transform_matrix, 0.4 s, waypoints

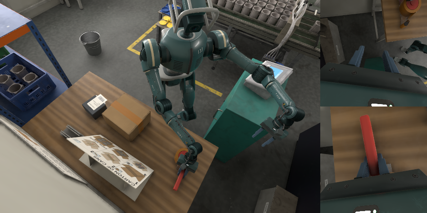R 676 -171 19, 39 -37 -84, -67 -74 2, 22. L 646 229 260, 16 -39 -91, -93 -37 -1, 50. Base. Camera 822 -389 1099, -50 17 -85, 25 97 4
right matrix: 0.636 -0.667 0.388 0.676 -0.555 -0.745 -0.370 -0.171 0.536 0.020 -0.844 0.019; gripper: 0.022
left matrix: 0.329 -0.931 0.159 0.646 -0.847 -0.365 -0.386 0.229 0.417 -0.008 -0.909 0.260; gripper: 0.050
base: 0.000 0.000 0.000

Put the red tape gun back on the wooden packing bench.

right matrix: 0.636 -0.668 0.388 0.676 -0.560 -0.744 -0.363 -0.171 0.531 0.013 -0.847 0.022; gripper: 0.060
left matrix: 0.329 -0.931 0.160 0.646 -0.847 -0.365 -0.386 0.229 0.417 -0.009 -0.909 0.260
